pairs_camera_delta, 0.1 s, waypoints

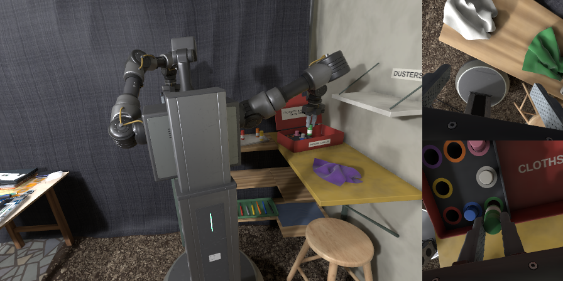R 567 -90 1241, 5 88 48, 97 -16 18, 21. L -229 -221 1345, 9 93 36, 97 -17 20, 110. Base. Camera 548, -8 -93 -36

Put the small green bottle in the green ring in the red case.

R: position x=+1 y=+20 z=+7 rotation rx=-0.4 ry=+0.0 rz=-0.1 grip=-8 | L: position x=-1 y=+0 z=+0 | base forward=+0 left=+0 turn_left=+0.0
